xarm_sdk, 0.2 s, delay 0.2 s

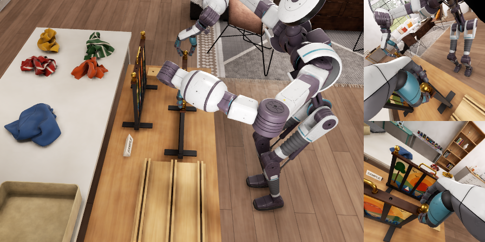R 623 -220 396, -2 -1 -100, 96 -26 -1, 29, tips 21 33 153, 34 82 154, 9 83 154. L 690 215 396, 0 2 -100, 50 86 1, 28, tips 20 -34 153, 34 -83 155, 9 -81 154. Base. Camera 884 1495 1453, -11 -73 -67, -99 11 4
right.set_servo_cartesian([623.2, -219.8, 396.1, -179.3, 0.6, 74.7])
right.set_gripper_position(205)
right.move_thumb(21.3, 33.2, 153.2)
right.move_index(33.8, 82.0, 154.4)
right.move_middle(9.1, 82.5, 154.4)
left.set_servo_cartesian([689.6, 215.3, 395.9, 179.2, -0.6, 149.8])
left.set_gripper_position(200)
left.move_thumb(19.7, -33.6, 152.5)
left.move_index(34.3, -83.1, 154.6)
left.move_middle(8.6, -80.8, 153.9)
base.move(0.0, 0.0, 0.0)

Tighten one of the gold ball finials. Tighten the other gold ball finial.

right.set_servo_cartesian([623.4, -221.5, 396.3, -179.5, -0.3, 115.5])
right.set_gripper_position(239)
right.move_thumb(20.9, 31.0, 153.2)
right.move_index(33.8, 83.8, 154.4)
right.move_middle(9.1, 84.7, 154.4)
left.set_servo_cartesian([688.8, 217.3, 397.4, 179.5, 0.2, 189.7])
left.set_gripper_position(226)
left.move_thumb(21.4, -31.6, 153.5)
left.move_index(34.3, -84.1, 154.6)
left.move_middle(8.6, -83.8, 153.9)
base.move(0.0, -0.1, 0.0)
